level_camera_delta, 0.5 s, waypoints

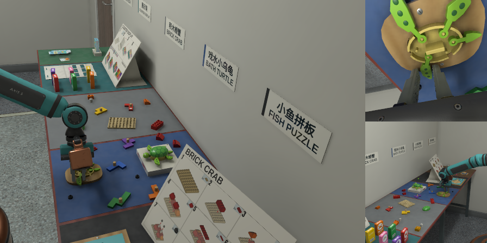R -313 798 945, 7 94 -34, 94 4 32, 24. Camera 826, 4 50 87, 100 -8 0

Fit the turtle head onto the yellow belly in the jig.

R565467509507512497519
